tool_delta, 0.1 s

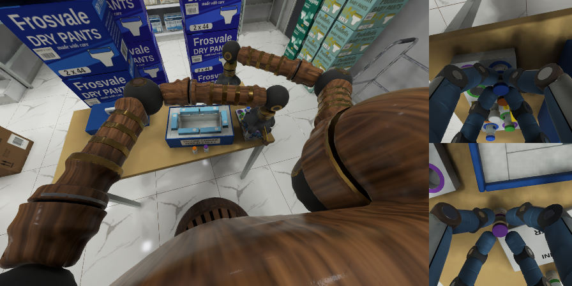R 73 623 657, 0 100 0, -65 0 76, 26, tips 0 -23 179, 23 0 179, 0 23 179, -23 0 179. L 190 611 421, -4 98 20, -66 13 -74, 16, tips 0 18 179, 17 0 179, 0 -18 179, -19 0 179. Base. Camera 672, 0 87 50, 100 0 0

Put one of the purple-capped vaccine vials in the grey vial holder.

R500500500500500500499t500500500i500500500m500499500r500500500 L500501506500500500485t500496498i494500497m500507496r506500497 B500500500
